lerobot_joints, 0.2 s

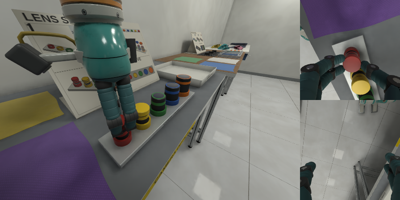R joints 82 83 -38 115 104 -108 -35, 412 -295 255, 1 0 -100, 0 100 0, 126, tips 0 -75 146, 12 74 147, -12 74 147. L joints 103 63 -92 140 -97 73 147, 306 135 75, 1 -1 -100, 67 74 0, 27, tips 0 28 146, 12 -17 146, -12 -16 147. Torso joints 447. Base. Head 20 32. Camera 189 31 210, 80 29 -53, 34 -94 0
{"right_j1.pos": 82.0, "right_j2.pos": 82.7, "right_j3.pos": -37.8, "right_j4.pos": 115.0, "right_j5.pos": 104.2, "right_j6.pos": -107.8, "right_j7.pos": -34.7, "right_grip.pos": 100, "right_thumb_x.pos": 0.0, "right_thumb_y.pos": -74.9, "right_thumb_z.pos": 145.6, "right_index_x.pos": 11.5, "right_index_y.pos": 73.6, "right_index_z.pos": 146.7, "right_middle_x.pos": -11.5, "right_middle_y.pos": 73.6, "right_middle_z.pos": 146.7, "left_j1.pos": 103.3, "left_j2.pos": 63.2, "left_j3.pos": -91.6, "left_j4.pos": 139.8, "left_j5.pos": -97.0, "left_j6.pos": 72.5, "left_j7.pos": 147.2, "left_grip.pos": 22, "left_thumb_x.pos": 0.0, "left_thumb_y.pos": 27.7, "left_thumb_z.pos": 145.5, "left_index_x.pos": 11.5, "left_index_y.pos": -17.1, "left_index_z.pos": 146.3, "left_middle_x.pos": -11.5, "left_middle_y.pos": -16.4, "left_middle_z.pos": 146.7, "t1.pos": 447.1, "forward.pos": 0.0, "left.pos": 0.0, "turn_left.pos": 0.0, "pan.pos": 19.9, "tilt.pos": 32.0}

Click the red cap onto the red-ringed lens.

{"right_j1.pos": 82.0, "right_j2.pos": 82.7, "right_j3.pos": -37.8, "right_j4.pos": 115.0, "right_j5.pos": 104.2, "right_j6.pos": -107.8, "right_j7.pos": -34.7, "right_grip.pos": 100, "right_thumb_x.pos": 0.0, "right_thumb_y.pos": -74.9, "right_thumb_z.pos": 145.6, "right_index_x.pos": 11.5, "right_index_y.pos": 73.6, "right_index_z.pos": 146.8, "right_middle_x.pos": -11.5, "right_middle_y.pos": 73.6, "right_middle_z.pos": 146.8, "left_j1.pos": 102.9, "left_j2.pos": 63.0, "left_j3.pos": -91.8, "left_j4.pos": 139.7, "left_j5.pos": -97.7, "left_j6.pos": 72.4, "left_j7.pos": 147.3, "left_grip.pos": 10, "left_thumb_x.pos": 0.0, "left_thumb_y.pos": 17.8, "left_thumb_z.pos": 142.9, "left_index_x.pos": 11.5, "left_index_y.pos": -9.6, "left_index_z.pos": 143.6, "left_middle_x.pos": -11.5, "left_middle_y.pos": -10.6, "left_middle_z.pos": 144.9, "t1.pos": 447.1, "forward.pos": 0.0, "left.pos": 0.0, "turn_left.pos": 0.0, "pan.pos": 19.8, "tilt.pos": 32.0}
